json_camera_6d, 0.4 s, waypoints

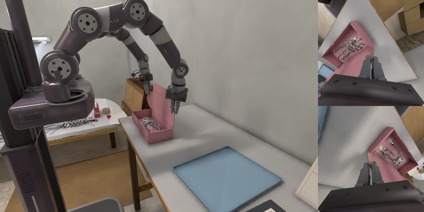R 77 21 888, -5 82 58, -96 -21 21, 11. L -73 -96 1227, 16 98 10, 46 -16 87, 10. Base. Camera 503, -3 -94 -34
{"right": {"position": [0.077, 0.021, 0.888], "rotation": [-0.291, 0.539, -0.790, -0.955, -0.210, 0.208], "gripper": 0.011}, "left": {"position": [-0.073, -0.096, 1.227], "rotation": [-0.874, 0.096, 0.477, 0.459, -0.165, 0.873], "gripper": 0.010}, "base": [0.000, 0.000, 0.000]}

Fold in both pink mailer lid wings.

{"right": {"position": [0.058, 0.018, 0.895], "rotation": [-0.745, 0.369, -0.556, -0.666, -0.467, 0.582], "gripper": 0.010}, "left": {"position": [-0.081, -0.090, 1.208], "rotation": [-0.981, 0.187, -0.046, -0.060, -0.072, 0.996], "gripper": 0.010}, "base": [0.000, 0.000, 0.000]}
